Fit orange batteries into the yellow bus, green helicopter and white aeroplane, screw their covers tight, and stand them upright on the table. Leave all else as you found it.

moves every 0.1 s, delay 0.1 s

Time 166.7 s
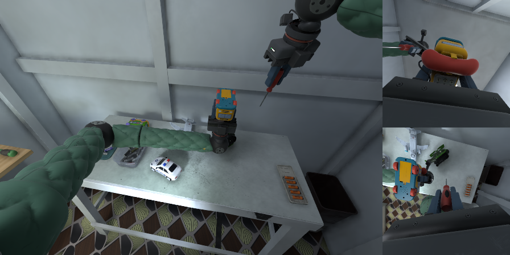C540 R562545365498597524595494529022e668520296 L533570372500400500401500516057e409603362 E509539

R449466503489490498500e455477545
R444475504489490498500e451482546
R445481504490490498500e451487543
R458495502492492499500e463497533
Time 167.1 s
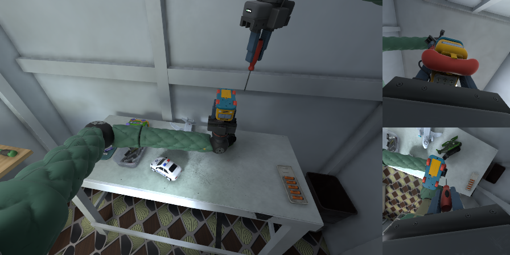C540 R541532366499600507590498545022e648510314 L533570372500400500401500516057e409603362 E509539

R477512500496496500500e481508520
R494515499
R500507499
hold
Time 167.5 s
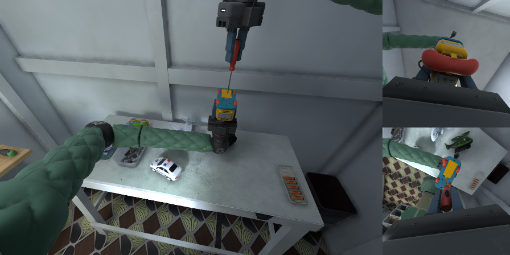C540 R532535367499600501587500549022e644511318 L533570372500400500401500516057e409603362 E509539

hold
hold
hold
hold
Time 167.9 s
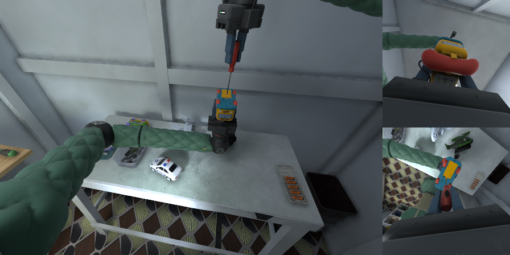C540 R532535367499600502587500549022e644511318 L533570372500400500401500516057e409603362 E509539

R499499498
hold
hold
R499498498
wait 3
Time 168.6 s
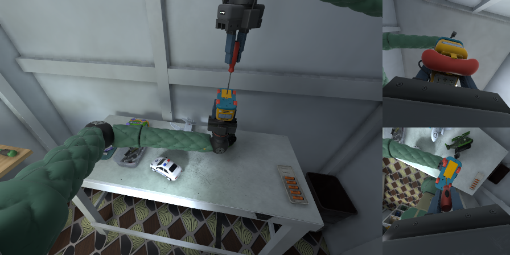C540 R532536367499600502587500549022e644511318 L533570372500400500401500516057e409603362 E509539

R499502498
R500505497499500500500
hold
hold
hold
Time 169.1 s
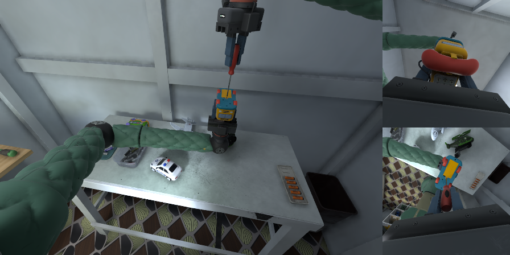C540 R532537367499600501587501549022e645512318 L533570372500400500401500516057e409603362 E509539

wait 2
R499500499501502500500
R499502500501505501500
R499504499501507501500
R500505499500510500500
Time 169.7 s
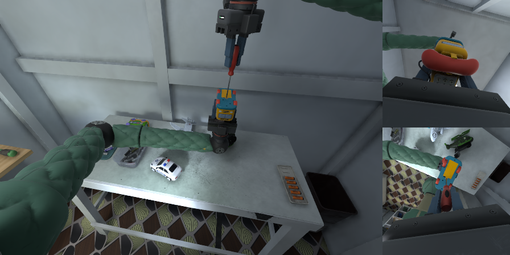C540 R532538367498600502590501544022e645513318 L533570372500400500401500516057e409603362 E509539

R500503499500528500500e500495498
R500502499499547501500
R500501499499557501500e499484493
R500501499499558501500
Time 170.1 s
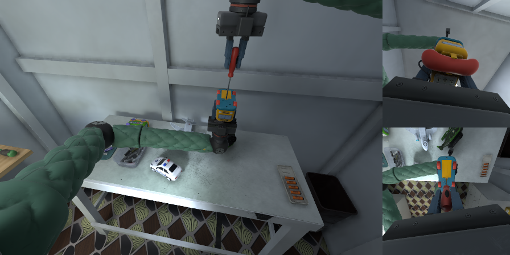C540 R533539367498600502599502485022e646507314 L533571372500400499401500516057e409604362 E509539

R500501498499558500500e498484493
R500501498499558500500
R500501498499558501500e497484493
R500501498499559501500
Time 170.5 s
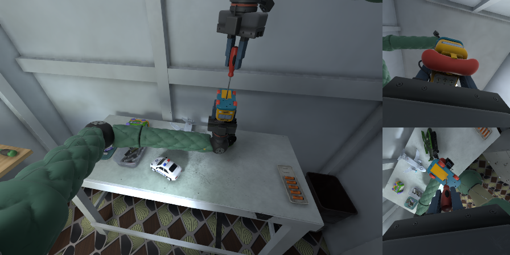C540 R533539367498600502554503416022e646498310 L533571372500400499401500516057e409603362 E509539

R499501497499559501500e495481493
R499502497499558501500
R498501498499560501500e493480492
R498502498499559501500
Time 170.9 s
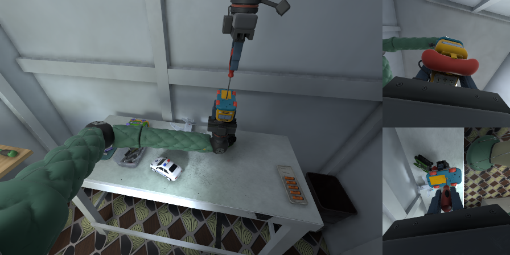C540 R533539366498600502469501405022e644489304 L533571372500400499401500516057e409604362 E509539

R498501498499558501500e491480492
R498501498499558501500e490479491
R498501498499559501500e489479491
R498501498499558501500e488479492
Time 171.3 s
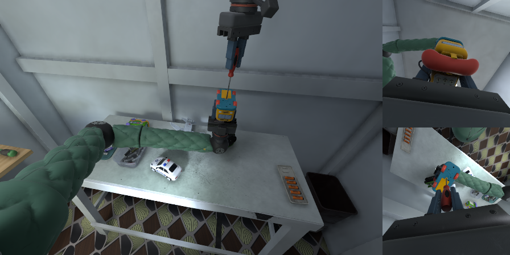C540 R533539366499600502408499461022e641478298 L533570372500400499401500516057e409604362 E509539

R498501498499559501500e486477491
R498502498500558501500
R498502499500559501500e482477490
R498501500499559501500e479474490
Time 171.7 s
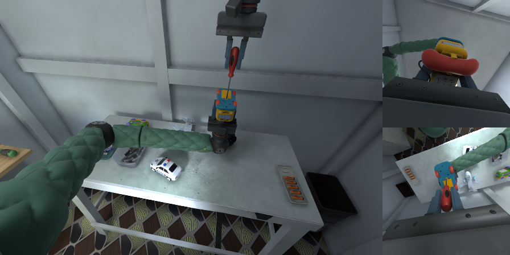C540 R532539366499600502411498546022e635466292 L533571372500400499401500516057e409604362 E509539

R498501499499558501500
R498501499500555501500e477477491
R499502499500535501500
R499501499500513500500
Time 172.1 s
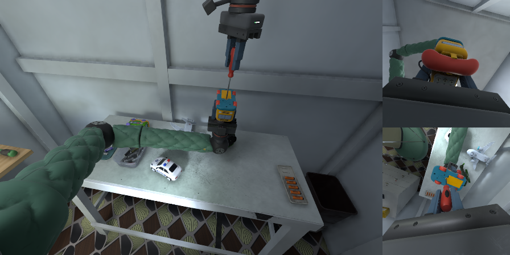C540 R532539366498600502464498593022e628456285 L533571372500400499401500516057e410604362 E509539

hold
hold
R500497499
R500493498501496501500e506512511
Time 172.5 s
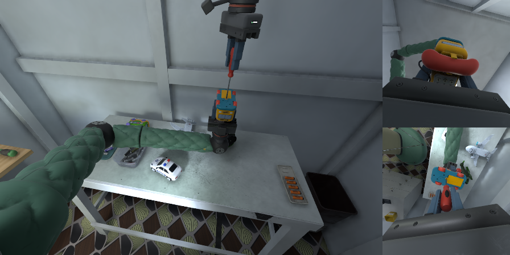C540 R532539366499600501466498594022e627455285 L533570372500400500401500516057e409604362 E509539

R500494498501476500500e515523518
R500497498501454499500e518531524
R501499499500444499500e517533526
R501499498500442499500
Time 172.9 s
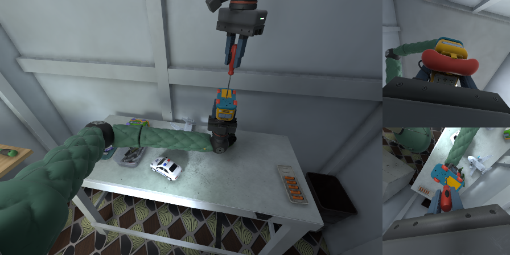C540 R532538366498600502420498560022e635465291 L533570372500400500401500516057e409603362 E509539

R501498498501443499500e514532523
R500498498501441499500e512530522
R499498498501442499500
R499499498501442499500e508530521
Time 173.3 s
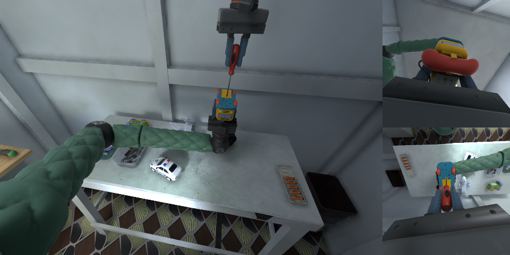C540 R533538366498600502402499478022e641478298 L533570372500400500401500516057e409604362 E509539

R500500499501441499500
R500498500501441499500e505528519
R500499500501441499500
R499498500501443499500e502526518
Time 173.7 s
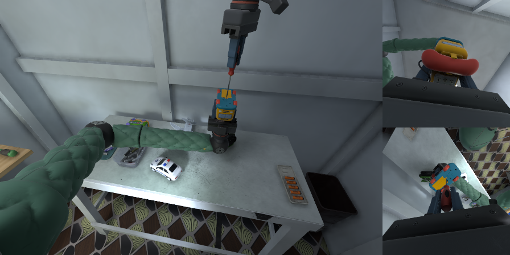C540 R533538366498600502455501411022e644489304 L533570372500400500401500516057e409603362 E509539

R499499499501442498500
R499498500502441498500e500525517
R499499500501442499500
R498499499501442499500e500525516
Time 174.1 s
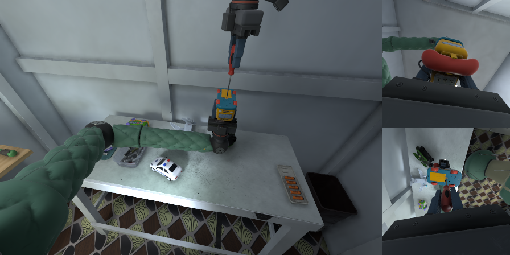C540 R533537367499600502539502408022e646498310 L533570372500400500401500516057e409603362 E509539

R498499499501442499500
R498498499501445499500e498523514
R498499499501444499500
R498498499501445499500e497522513
